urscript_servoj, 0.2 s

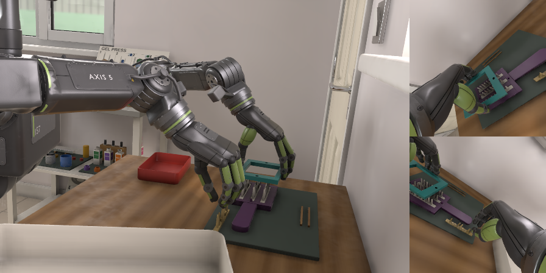R joints 129 67 -123 119 64 -65 76, 501 -305 873, 15 7 -99, 95 -28 12, 6, tips 15 36 124, 21 58 125, 4 57 125, -12 58 121, -28 60 109. L joints 96 -5 -84 55 68 -68 40, 608 -128 865, 2 1 -100, -92 40 -1, 83, tips 15 1 125, 20 -97 125, 4 -97 125, -13 -97 122, -28 -93 107. Torso joints 225. Base. Camera 426 -956 1137, 6 97 -24, 100 -4 7
servoj([2.2559, 1.1620, -2.1391, 2.0776, 1.1210, -1.1393, 1.3323]) # right
rq_move(238) # right
set_thumb([0.015, 0.036, 0.124]) # right
set_index([0.021, 0.058, 0.125]) # right
set_middle([0.004, 0.057, 0.125]) # right
set_ring([-0.012, 0.058, 0.121]) # right
set_little([-0.028, 0.060, 0.109]) # right
servoj([1.6823, -0.0928, -1.4722, 0.9541, 1.1893, -1.1917, 0.6931]) # left
rq_move(34) # left
set_thumb([0.015, 0.001, 0.125]) # left
set_index([0.020, -0.097, 0.125]) # left
set_middle([0.004, -0.097, 0.125]) # left
set_ring([-0.013, -0.097, 0.122]) # left
set_little([-0.028, -0.093, 0.107]) # left
set_torso([0.225])
set_base([0.000, 0.000, 0.0000])

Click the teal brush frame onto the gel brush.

servoj([2.2576, 1.1632, -2.1386, 2.0775, 1.1229, -1.1400, 1.3302]) # right
set_middle([0.004, 0.058, 0.125]) # right
set_little([-0.028, 0.059, 0.109]) # right
servoj([1.6985, -0.1132, -1.5025, 0.9537, 1.1984, -1.1910, 0.7265]) # left
rq_move(72) # left
set_thumb([0.017, -0.049, 0.118]) # left
set_index([0.019, -0.064, 0.125]) # left
set_middle([0.004, -0.081, 0.125]) # left
set_ring([-0.012, -0.090, 0.123]) # left
set_base([0.000, 0.000, -0.0001])
